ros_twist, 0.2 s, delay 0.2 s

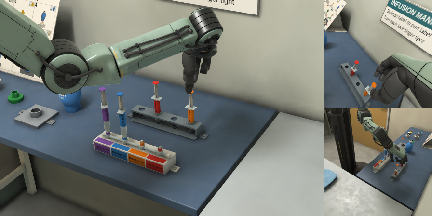R 549 -429 179, 2 14 -99, 99 9 4, 38, tips 19 28 148, 31 85 150, 8 85 150, -13 49 80. Base. Camera -734 -680 903, 82 21 -52, 22 -97 -5

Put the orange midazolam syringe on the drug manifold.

twist: {linear: {x: 0.020, y: 0.004, z: -0.132}, angular: {x: 0.02, y: 0.22, z: -0.04}}
gripper: {position: 0.038}
thumb: {thumb_x: 0.000, thumb_y: 0.000, thumb_z: 0.000}
index: {index_x: 0.000, index_y: 0.000, index_z: 0.000}
middle: {middle_x: 0.000, middle_y: 0.000, middle_z: 0.000}
ring: {ring_x: 0.000, ring_y: 0.000, ring_z: 0.000}
cmd_vel: {linear: {x: 0.000, y: 0.000}, angular: {z: 0.00}}
